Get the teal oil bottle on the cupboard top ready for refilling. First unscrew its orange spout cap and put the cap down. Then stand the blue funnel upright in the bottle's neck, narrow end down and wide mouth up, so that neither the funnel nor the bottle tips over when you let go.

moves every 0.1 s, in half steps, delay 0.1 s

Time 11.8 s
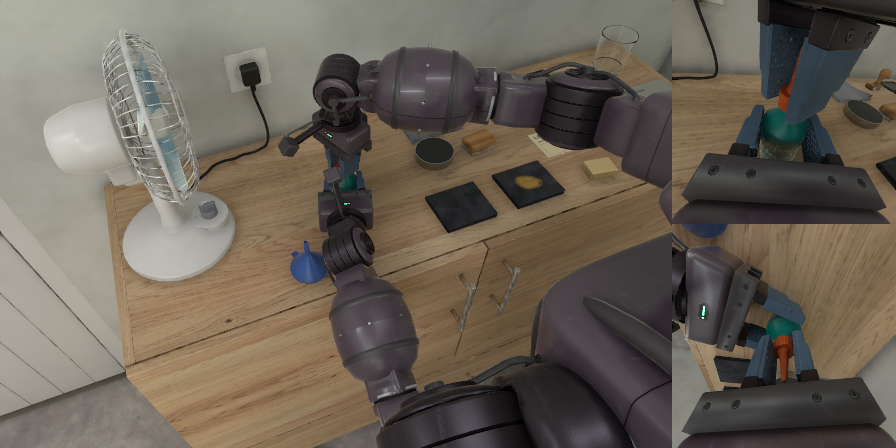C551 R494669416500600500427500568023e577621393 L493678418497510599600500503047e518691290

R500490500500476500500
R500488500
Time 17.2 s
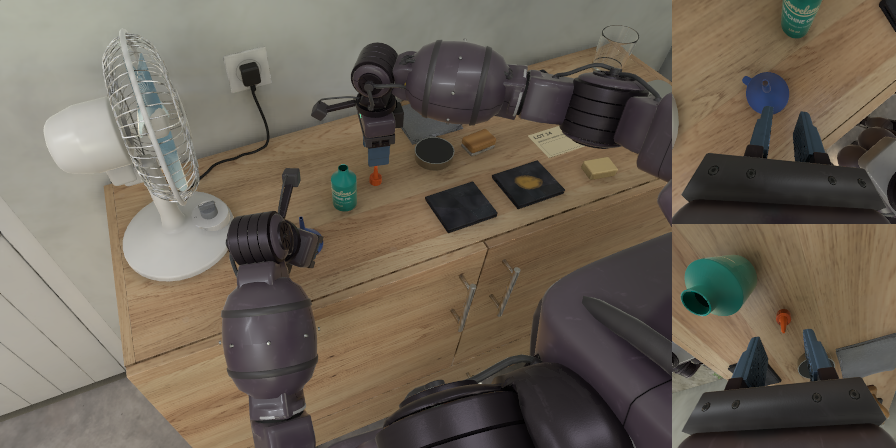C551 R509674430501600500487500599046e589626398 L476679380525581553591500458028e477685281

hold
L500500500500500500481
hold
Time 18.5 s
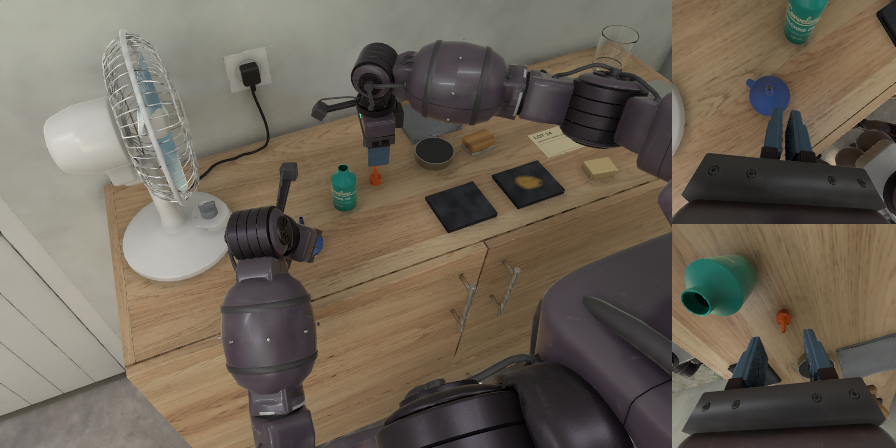C551 R509674430501600500487500599046e589626398 L475675381524580554592500460008e476684283

L486476534503490499500
L496514537
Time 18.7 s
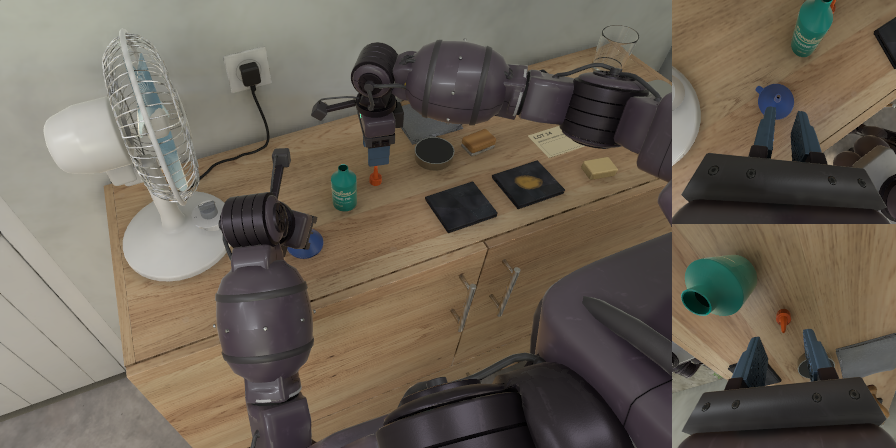C551 R509674430501600500487500599046e589626398 L473670384521580556594500465029e475683287

L506536536
L508540533
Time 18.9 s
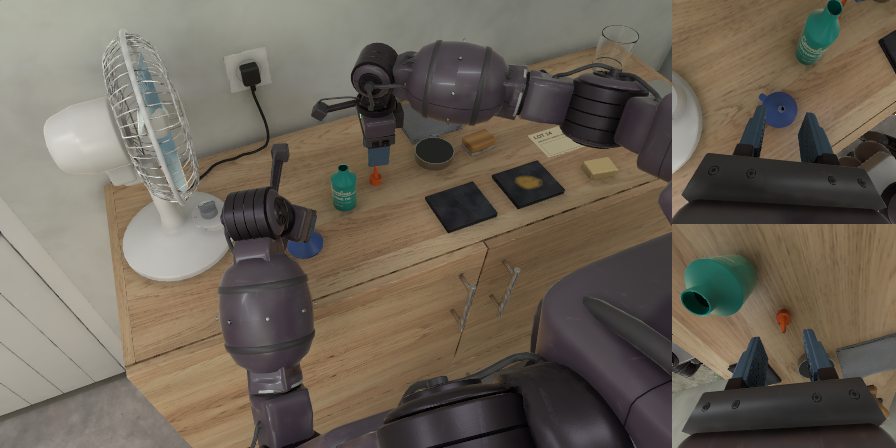C551 R509674430501600500487500599046e589626398 L473673388521580557594500466034e476683290

R500498500 L509532524
L507522516
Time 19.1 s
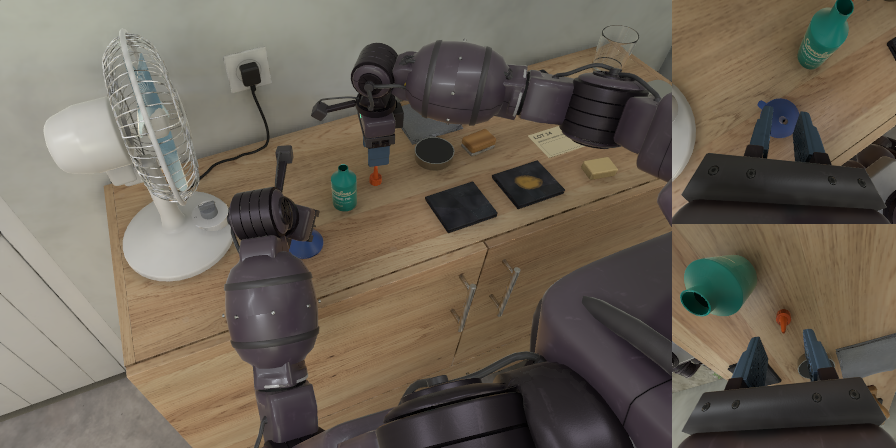C551 R509674430501600500487500599046e589626398 L474678392521580557594500466028e478684291

hold
L501504503
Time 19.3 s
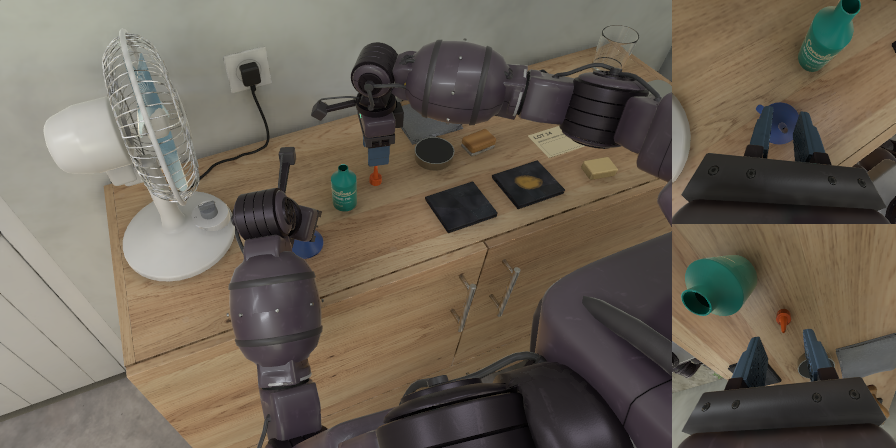C551 R509674430501600500487500599046e589626398 L475679393521579557594500466028e478684292

L500500500e493498496
L500500500500500500481
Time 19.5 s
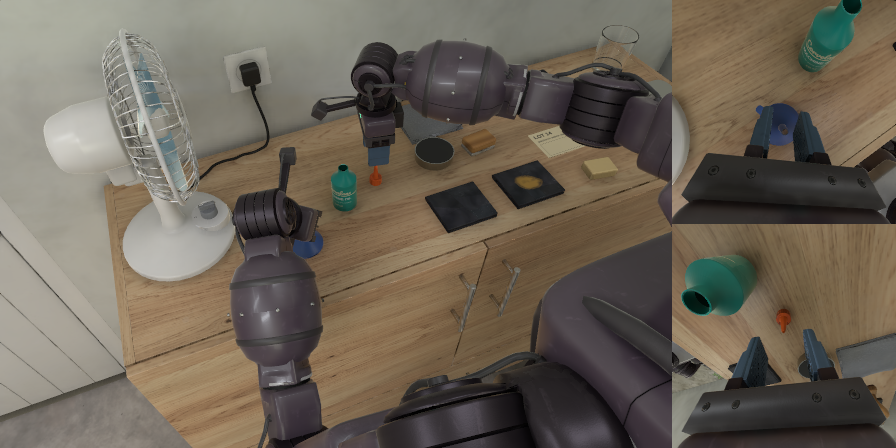C551 R509674430501600500487500599046e589626398 L475679393521579557594500466028e479684292

hold
hold
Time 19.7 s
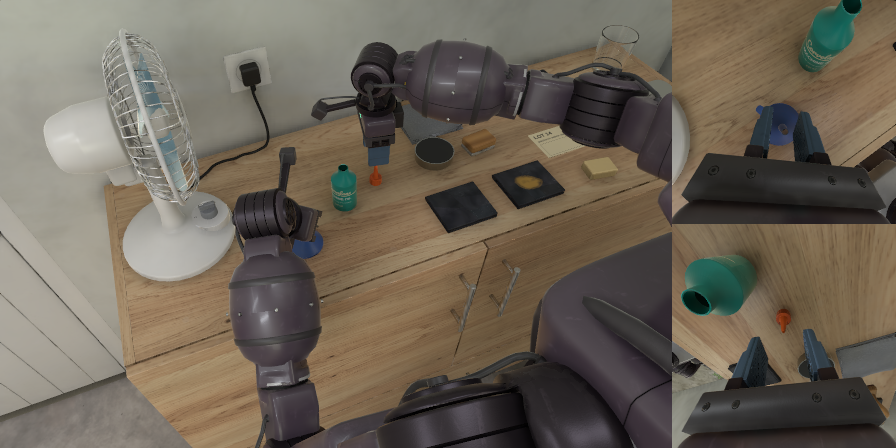C551 R509674430501600500487500599046e589626398 L475679393521579557594500466028e478683291

hold
hold
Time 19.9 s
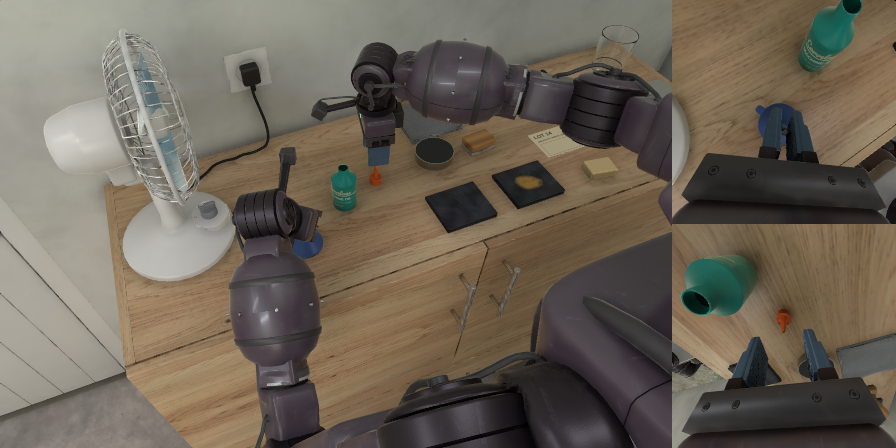C551 R509674430501600500487500599046e589626398 L475679393521579557594500466010e478683291

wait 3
R500498493495502504540 L501482498503500499500
R500494486490504508540 L501464498505502496500
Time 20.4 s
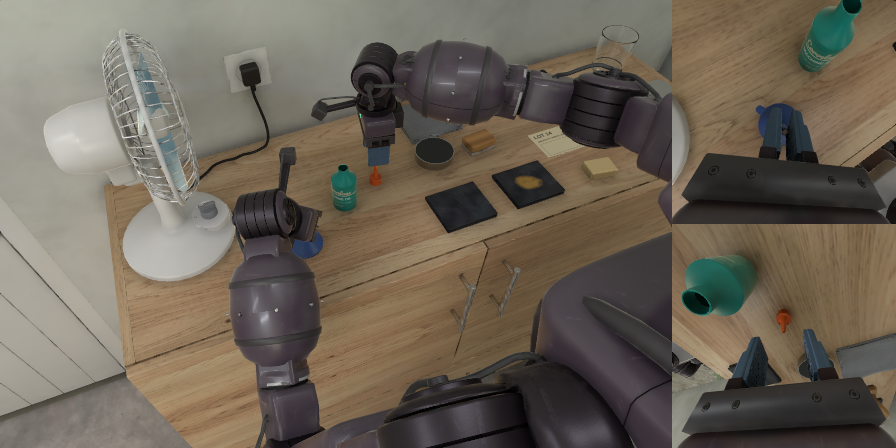C551 R509674430501600500487500599046e589626398 L475679393521579557594500466010e478683291

R501486475483506516540 L504450493509504494500
R502482466477508521540 L506446487514506492500
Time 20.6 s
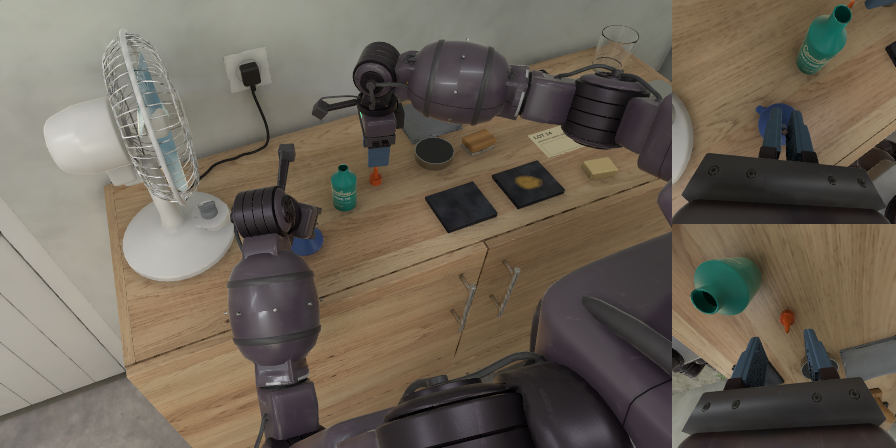C551 R509673428498600496488503599055e590627399 L475675392522578558594500465010e477683292

R500478462475510522500 L506452483521510489500
R498476461472510523500 L507460481527514486500
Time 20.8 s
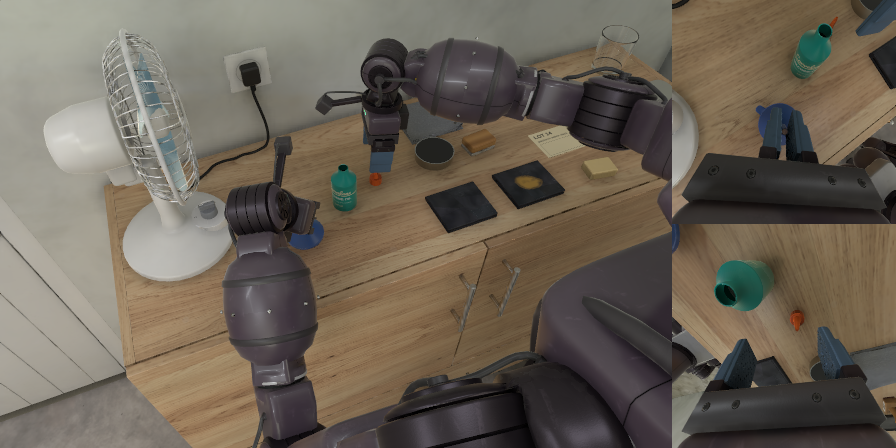C551 R509671425490599489491511599083e594629399 L475670391525575562593499463010e477683292

R496474460472508523500 L506466478531516484500
R496474460472508523500 L509468475531516484500
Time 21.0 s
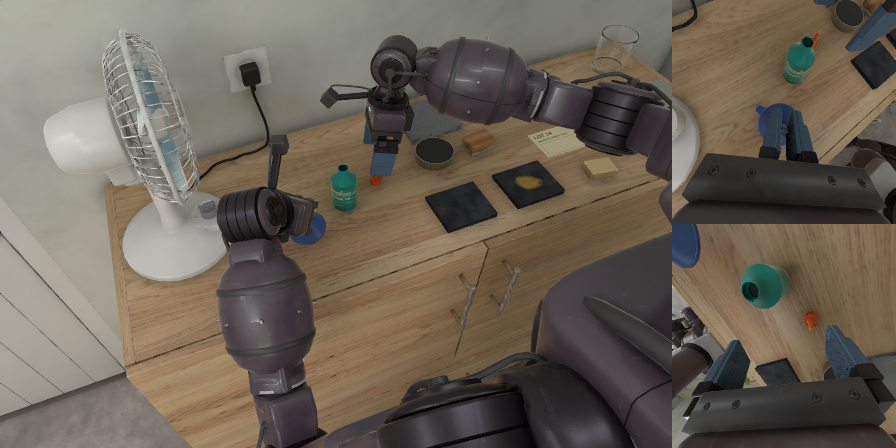C551 R509668421481596479493520598094e597632399 L476665389532567567591498458010e478684290

R494470461474508524500e522538488 L510468473531516484500
R494472461474510524500 L508468472531516484500
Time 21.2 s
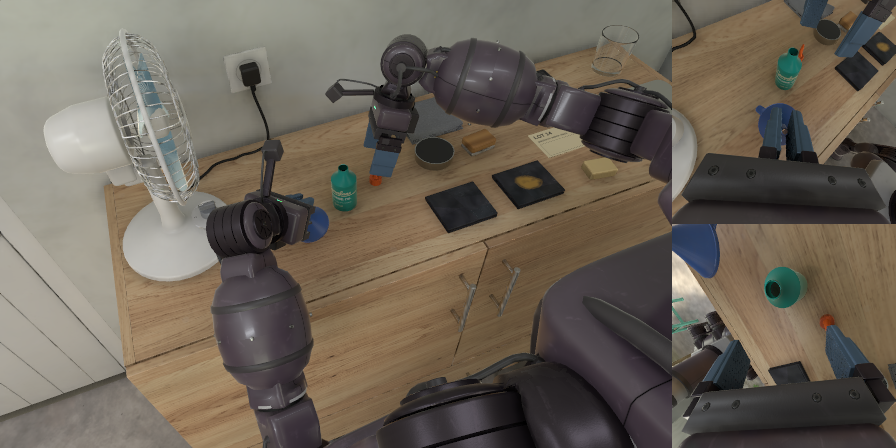C551 R508665416473592471494529596094e600635399 L477662387540557572588498453010e480686286

R492474464472510523500 L508468472530516486500
R491474469470510522500 L506466475530516486500
